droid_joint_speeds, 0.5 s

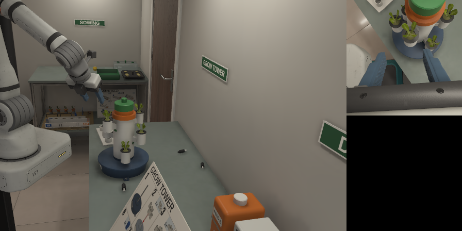R joints 1 -16 137 39 66 69, 319 125 1152, 0 58 -81, 100 2 1, 55. Torso joints 527. Base. Camera 899 -809 1509, -26 90 -36, 95 30 6

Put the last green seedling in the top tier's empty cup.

[0.00, -0.01, 0.00, 0.00, 0.01, 0.00, 0.50, 0.000, 0.000, 0.000, 0.000]
